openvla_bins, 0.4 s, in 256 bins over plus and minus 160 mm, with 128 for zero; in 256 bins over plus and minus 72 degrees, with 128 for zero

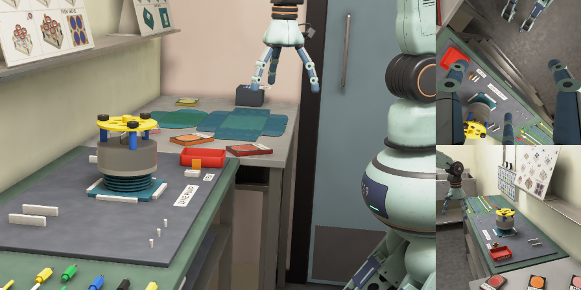R 146 -142 1425, -3 97 24, 17 24 -95, 142, tips 0 -82 147, 71 41 147, -71 41 147. Base. Camera 465, 3 -97 -24

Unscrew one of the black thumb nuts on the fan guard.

128 128 128 128 128 128 255 128 128 128 128 128 128 128 128 128 173 161 115
